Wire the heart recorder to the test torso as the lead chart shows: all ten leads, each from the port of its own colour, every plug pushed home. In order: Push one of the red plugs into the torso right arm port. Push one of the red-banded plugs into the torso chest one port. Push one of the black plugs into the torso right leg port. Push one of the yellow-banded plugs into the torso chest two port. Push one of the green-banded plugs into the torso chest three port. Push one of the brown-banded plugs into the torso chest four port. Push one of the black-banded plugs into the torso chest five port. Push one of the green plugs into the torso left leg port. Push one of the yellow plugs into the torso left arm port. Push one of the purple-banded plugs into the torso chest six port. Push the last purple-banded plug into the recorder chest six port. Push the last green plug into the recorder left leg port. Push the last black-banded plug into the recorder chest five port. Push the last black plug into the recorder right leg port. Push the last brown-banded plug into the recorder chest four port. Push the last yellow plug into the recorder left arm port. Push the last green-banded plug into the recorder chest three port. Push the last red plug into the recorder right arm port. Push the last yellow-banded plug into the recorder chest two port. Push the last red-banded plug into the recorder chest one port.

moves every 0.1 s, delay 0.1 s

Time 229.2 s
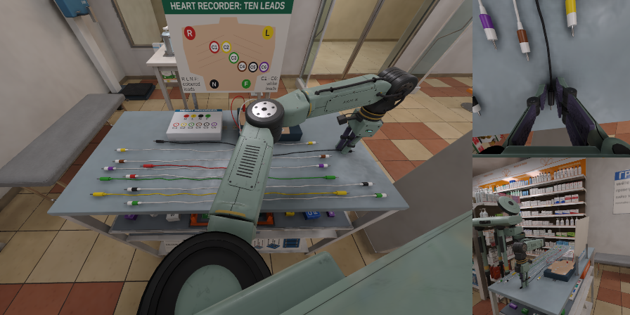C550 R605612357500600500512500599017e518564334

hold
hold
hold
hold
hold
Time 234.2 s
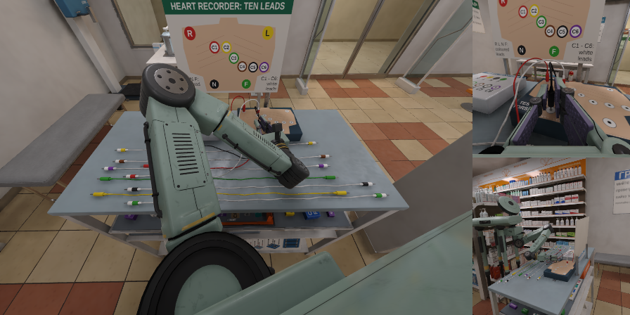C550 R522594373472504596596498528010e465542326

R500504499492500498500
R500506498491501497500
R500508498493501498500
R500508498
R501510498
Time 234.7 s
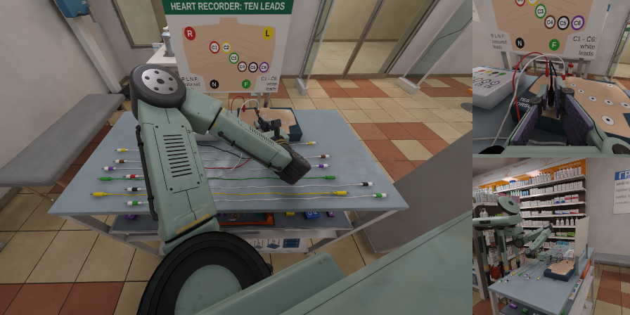C550 R522595373473514595596497528011e461542324

R500511499
R500510499
hold
hold
R500504500
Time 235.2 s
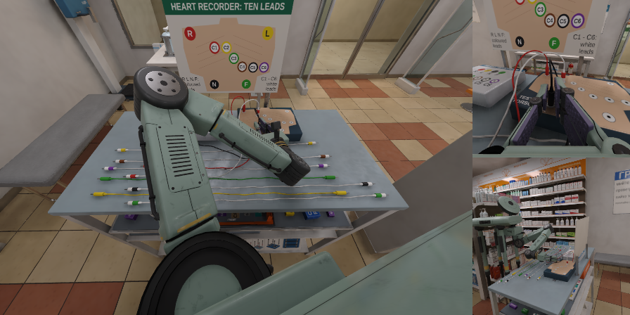C550 R522597373473513595596497528010e462543325

R500501500497500500510
R500500500497500500508
hold
hold
R500500498500500500500
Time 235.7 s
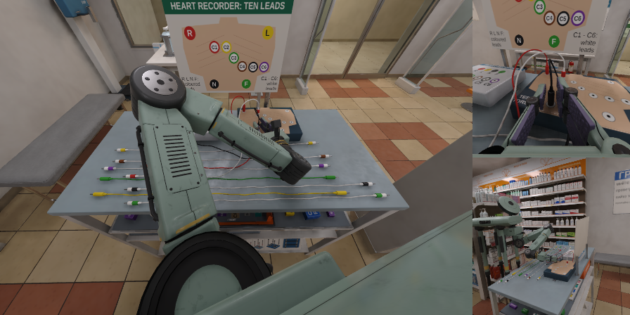C550 R522596373473516595596498528019e461542324

R502498491
R506494482500500500529
R510479473499499498500e511486497
R514468469497498496500e516469490
R520474478493495489500e515480495
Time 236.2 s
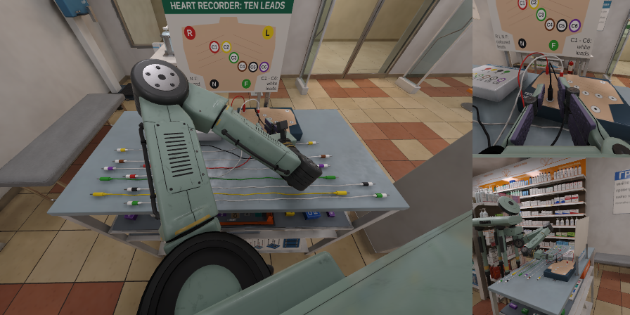C550 R526590364473517595596496528027e463540324

R526488491488491481500e512504507
R528499501485489477500e509520514
R528503505485489477500e509525515
R528505505485489477500e510517511
R528505505485489477500e511507506
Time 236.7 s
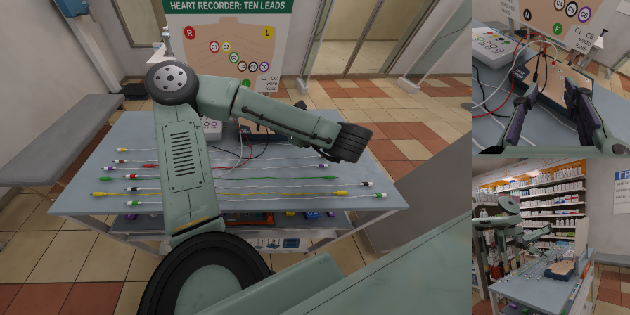C550 R540586361469550581583472548048e470541327

R528504505485488478500e512507506
R528505505484487479500e514504505
R527505505484486481500e516504505
R528504505484484482500e518509507
R529504504483483483500e521504505
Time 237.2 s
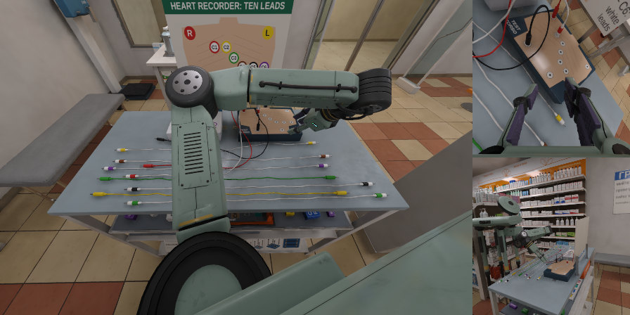C550 R555589364478581554553463577048e478545330

R528504504483482485500e521503504
R527503504483481486500e523510506
R527504505483481487500e522514506
R526505505484482488500e520511504
R524506503485484489500e517505502
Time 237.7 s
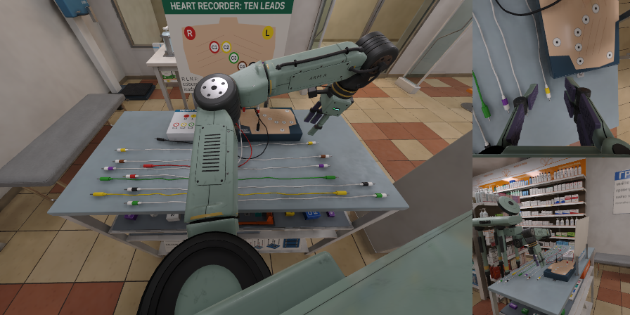C550 R570591366489598518513484598048e490550334

R519512502488487491500e510507502
R513518502492491493500e503511503
R507518502496495496500e500512503
R502512501
R501506500
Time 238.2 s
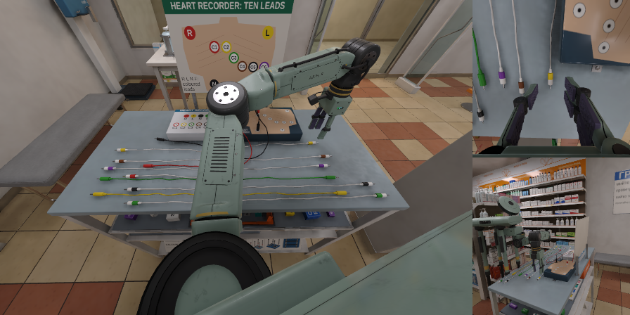C550 R578598367500600500493500600048e496554335

R500502500
hold
hold
hold
R497500500500500500469
R493500499
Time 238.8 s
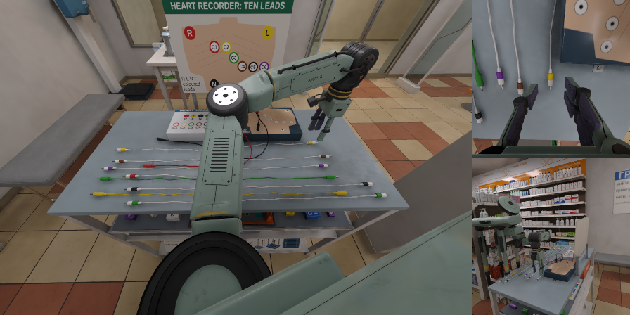C550 R578599367500600500494500600048e496555335

R490500498
R489500498
R491501499
R494502500
R498508500
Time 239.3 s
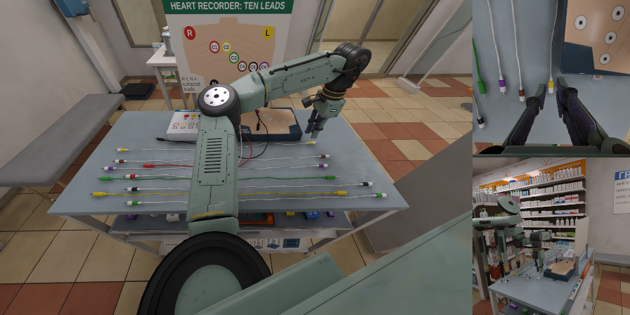C550 R573599367500600500494500600017e491556335

R499514500
R500519500
R500519500e496507501
R500517500e498505501
R500514500
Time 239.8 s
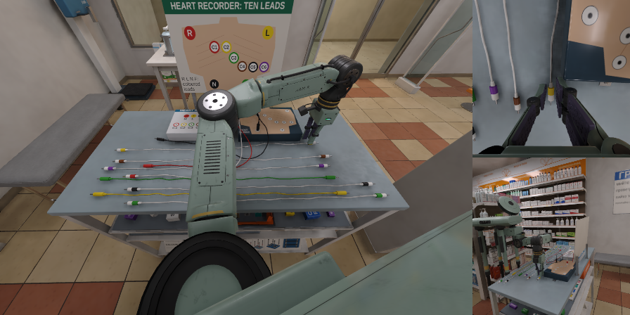C550 R573608367500600500494500600017e489560336

R500511500
R500508500500499499483
hold
R500502500500500500500
hold
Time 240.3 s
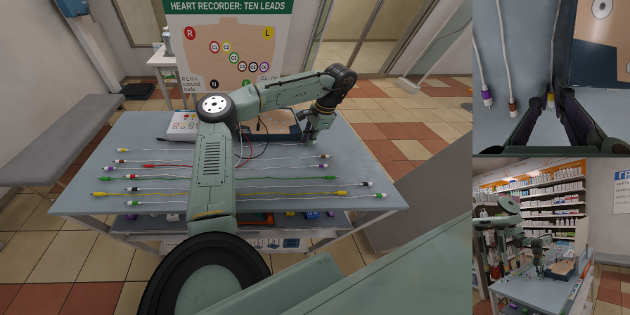C550 R573612367501600500493500600011e488562337

hold
hold
hold
hold
R500492500
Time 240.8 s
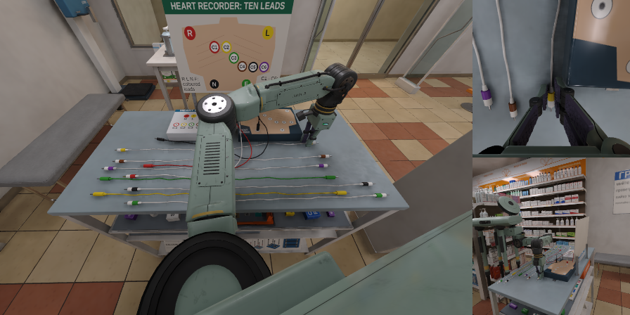C550 R573612367500600500493500600011e488562337

R500480500
R499462500501501501500e505479496
R497450502503503502500e507470494
R491455506508508506500e505469492
R485468510514514511500
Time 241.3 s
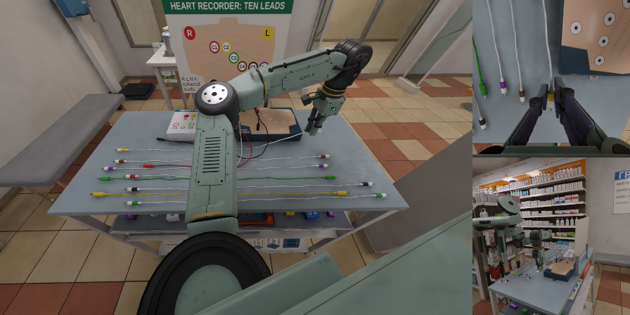C550 R572597367499600502495498600011e490554335

R481482513518518513500
R480491513519518513500
R480495513519518514500
R481495513518518514500e486482491
R480495513517517515500
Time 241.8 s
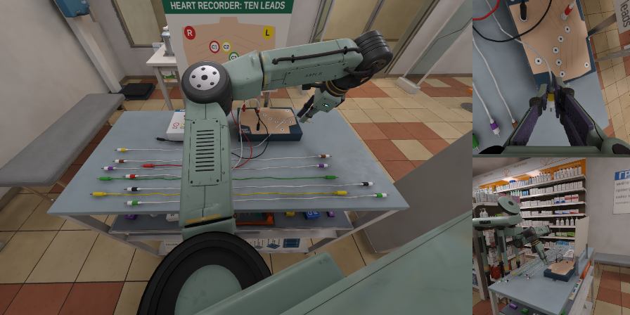C550 R561587374482590540533468589011e486543331

R480494513517516516500e486492495
R480494513517515518500e488499498
R480494513517514519500e489496496
R480494513517513521500e490500498
R481494513516511521500e491501499
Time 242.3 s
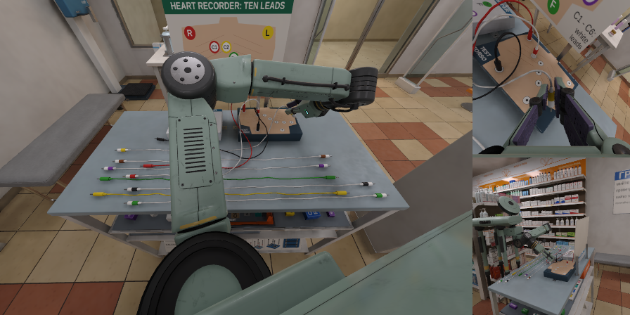C550 R550584381472563572569461561011e478538328

R481495512516510522500e492503500
R481494512516509523500e493500498
R481494512516508523500e491503499
R481495513516508523500e489507500
R481502516515507522500e488509501
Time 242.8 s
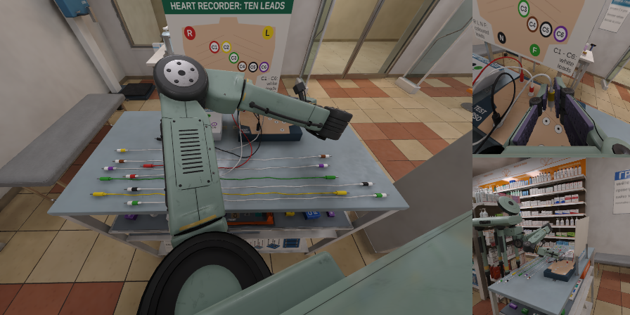C550 R540580388468525591591481537010e474539327

R483511518513506518500e489514503
R487520519508504511500e490522506
R492524517503502505500e494522507
R496519512
R499512506
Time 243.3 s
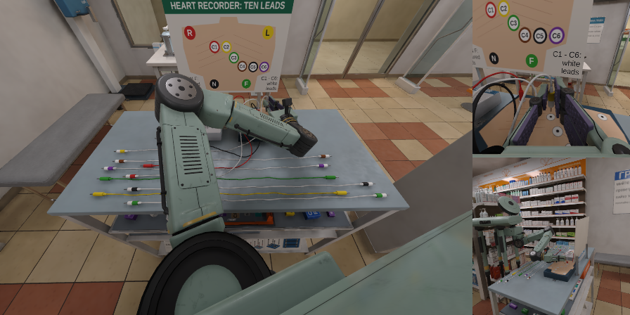C550 R532589397472503596596498529010e468548329

R499505502
R499502501
hold
hold
hold
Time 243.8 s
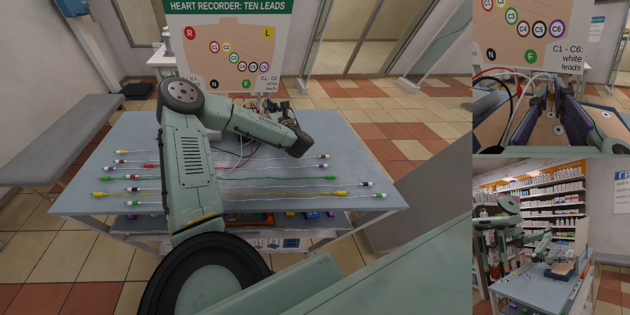C550 R532591399472504596596498528010e468550330

R500501500
R500503501498500499500
R500505501497500499500
R500505500
R500505500
R500505500
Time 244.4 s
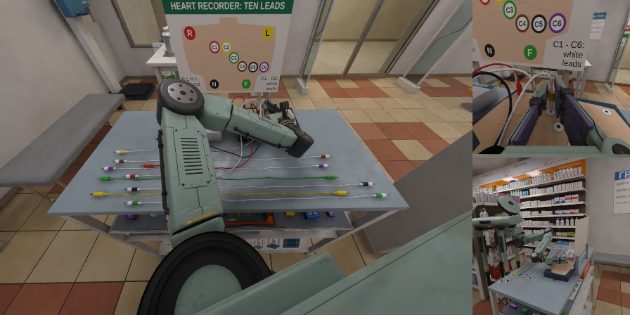C550 R532593399472506596596498528010e468551330

R500504500
hold
hold
hold
R500503499497500499500
R500504499494501499500
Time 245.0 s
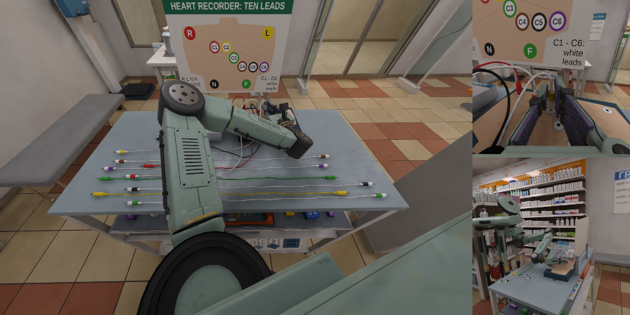C550 R532594399472506596596498528010e468552330

R500505498493501498500
R501507498493500498500
R500509499
R500509499497500500500
R500511499
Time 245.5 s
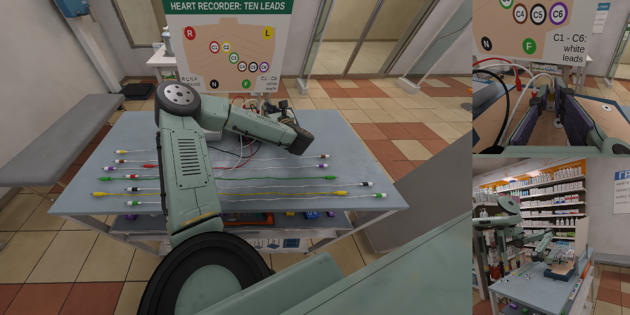C550 R532595399472513595596497528010e466552330

R500512499
hold
hold
hold
hold
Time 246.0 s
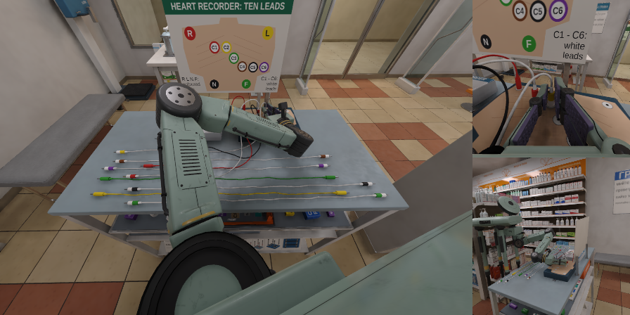C550 R532596399472513595596497528010e467553330

hold
R500504500
R500501500497500500510
R500500500497500500508
hold
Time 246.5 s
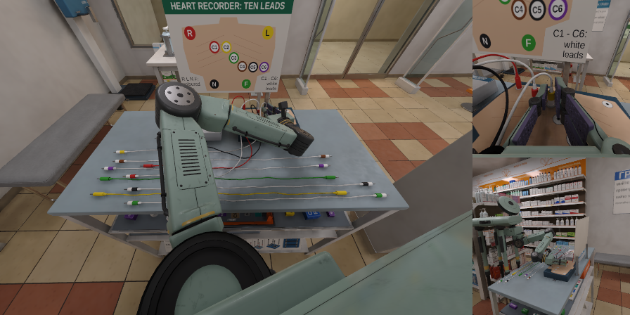C550 R532596399472515595596498528014e466552330

hold
R500500499
R502498491
R505494481
R510480471500499499500e506487498
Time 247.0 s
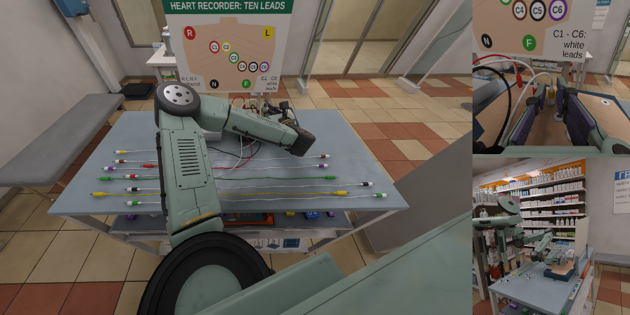C550 R533596396472516595596498528019e466552330

R515469463498498496529e510483497
R526474457493495489500
R535488457488492482500e532505510
R541499458486490479500e541493507
R543503458485489477500e544484502
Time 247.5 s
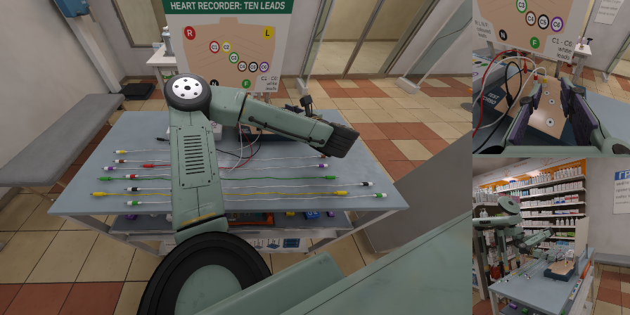C550 R546585375470533589591483537038e474549331

R543504458484489477500e541487500
R542505459484488477500e536494500
R543506459484487478500e536498500
R544505457483486478500e535493496
R544505457483485480500e534491494
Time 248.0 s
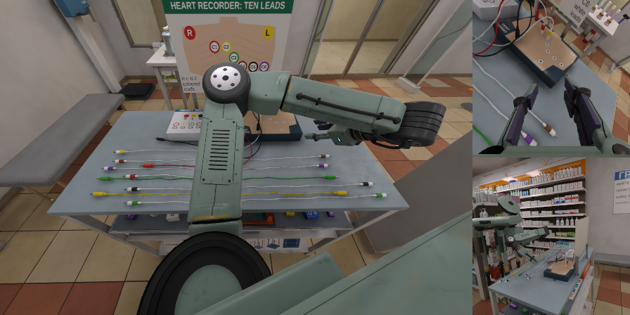C550 R569588352474569568568463563048e496543331

R544505458483484481500e533494494
R543504459482482483500e532503496
R543504457481481484500e533512498
R543505458482481485500e531517499
R543505459482481486500e529517498
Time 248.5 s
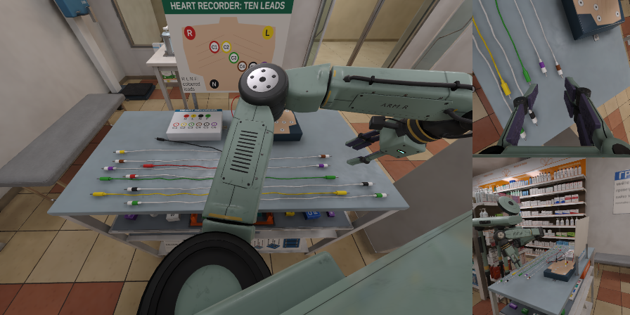C550 R593590329483593534530472591048e514543329

R540505461482482487500e525517498
R538507463483483488500e520519499
R529513472487486490500e514519501
R521519481491490493500e508517502
R511518491495495496500
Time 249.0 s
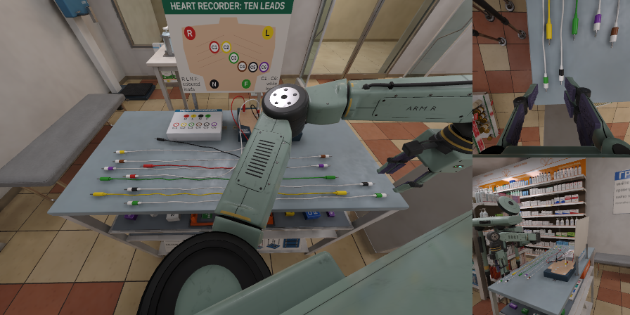C550 R612595310498600503497497600048e528552328

R504513497
R501507500
hold
hold
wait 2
R495507500500500500469
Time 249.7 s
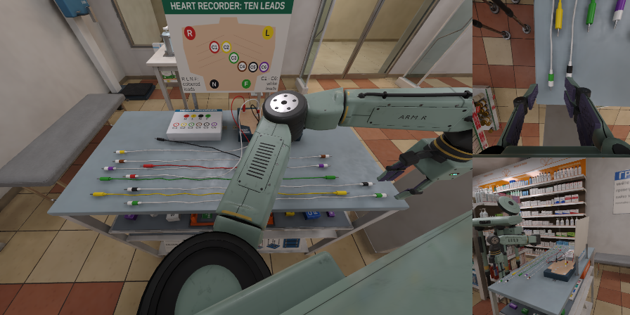C550 R614599309500600500494500600048e528556329

R491515500500501500500
R490519500
R491519500500501500500
R494517500
R497513500499501500500e494505503
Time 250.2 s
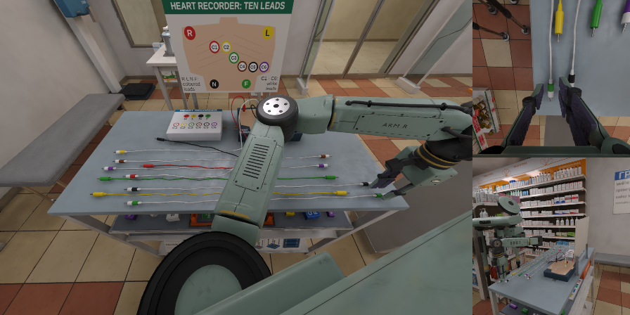C550 R610607309500600500496500600023e524561331

R499511500
R500509500500500500483
R500506500
hold
hold
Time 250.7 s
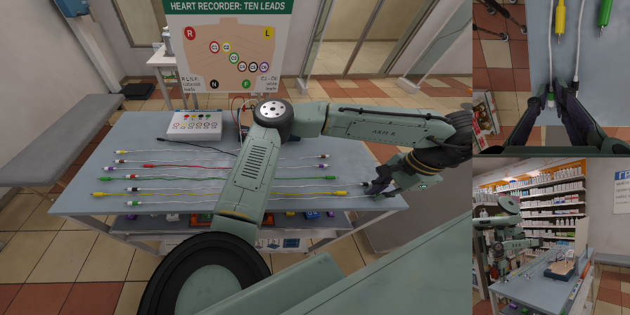C550 R610612309500600500497500600012e523563332

hold
hold
hold
hold
R500493501
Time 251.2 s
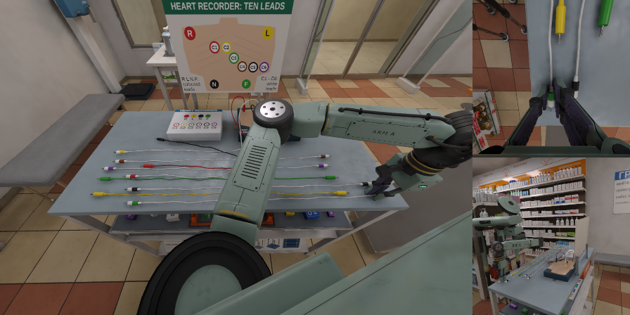C550 R610612309500600500497500600011e523563332

R499481501
R497462503502501501500
R493450508504504503500e500470493
R483456519509509506500e497466492
R472467530515514510500e489470494
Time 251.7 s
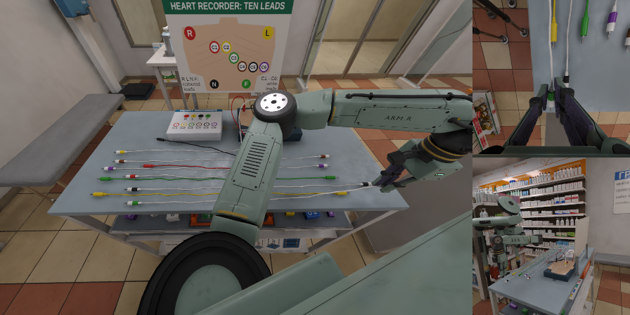C550 R608598311498600503499497600010e523555331

R465481538518517513500e484476497
R465491539519517514500e481482499
R464495540519517514500e478483499
R464495540519518515500e475484499
R463495541519517516500e473483498
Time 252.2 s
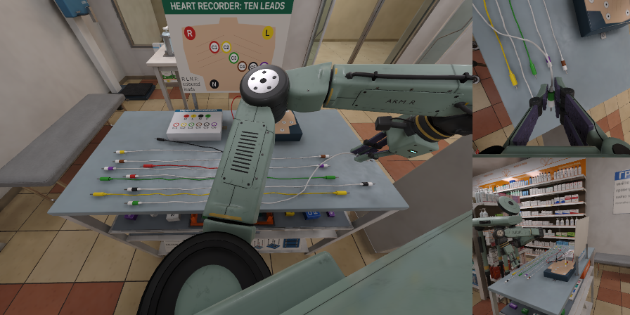C550 R590587330483592536532470590010e514543329

R464495540518516517500e473483497
R464495540517515518500e473484495
R463494540517514520500e474483493
R463494540517513521500e476483492
R463494540517512521500e476491496
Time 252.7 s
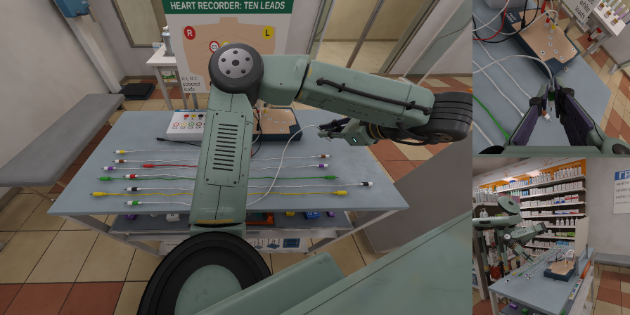C550 R570584352473566570567462563011e499533327

R465494539517510521500e477501500
R464494539517509523500e476508503
R464494539517508524500e475508502
R465496538516508523500e472512503
R469504537514507520500e471522507
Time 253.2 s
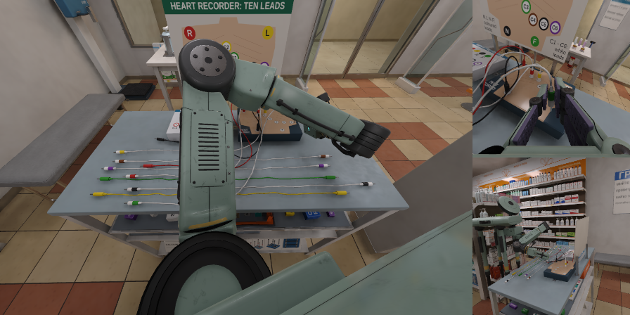C550 R550581373468528590590480538010e485533326

R472513537512506517500e474524507
R482521529507504510500
R491524520503502504500
R496520513
R498512507
